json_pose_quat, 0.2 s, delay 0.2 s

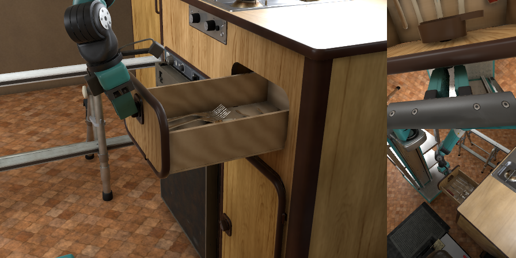R 445 -9 686, 31 0 -95, 0 -100 0, 12. Camera 229 -867 1056, 35 83 -43, 92 -39 -1
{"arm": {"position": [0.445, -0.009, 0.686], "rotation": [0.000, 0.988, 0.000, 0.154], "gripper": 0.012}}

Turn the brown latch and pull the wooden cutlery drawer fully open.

{"arm": {"position": [0.420, -0.009, 0.686], "rotation": [-0.001, 0.990, 0.004, 0.144], "gripper": 0.002}}
